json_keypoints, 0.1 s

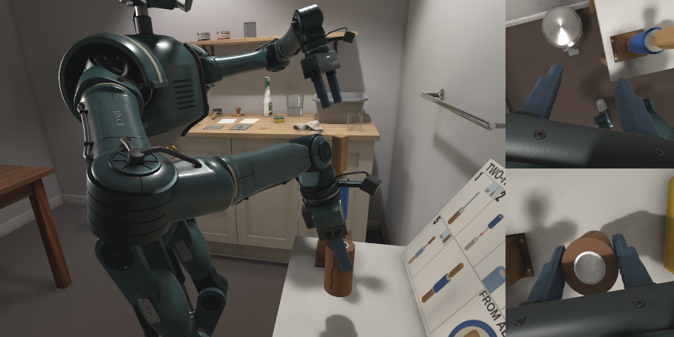R 469 -261 938, 33 -2 -94, -8 -100 -1, 48. L 479 72 1178, 30 -12 -95, -55 -83 -8, 56. Base. Camera 365 -767 1291, -11 94 -34, 99 10 -4
{"right": {"points": [428.5, -259.1, 1051.6, 471.2, -227.6, 938.7, 465.9, -295.3, 938.2]}, "left": {"points": [442.0, 86.2, 1291.6, 457.5, 40.4, 1175.3, 499.8, 103.7, 1181.1]}, "base": [0.0, 0.0, 0.000]}

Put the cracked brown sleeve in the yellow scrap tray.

{"right": {"points": [424.1, -302.6, 1058.0, 469.6, -277.9, 945.1, 457.8, -340.7, 944.7]}, "left": {"points": [441.2, 91.9, 1292.7, 457.8, 46.1, 1176.6, 499.3, 110.0, 1182.5]}, "base": [-0.1, 0.2, 0.000]}
